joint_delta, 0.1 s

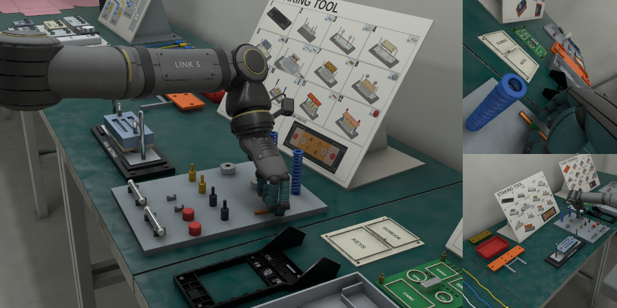R joints 52 90 80 63 -121 94 110, 552 -268 13, 0 0 -100, -15 -99 0, 9, tips 14 24 90, 14 55 92, 5 36 63. Torso joints 531. Base. Camera 176 -867 434, 41 81 -42, 89 -45 1

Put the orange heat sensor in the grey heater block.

R500502498499499497501499t500500500i500500500m500500500
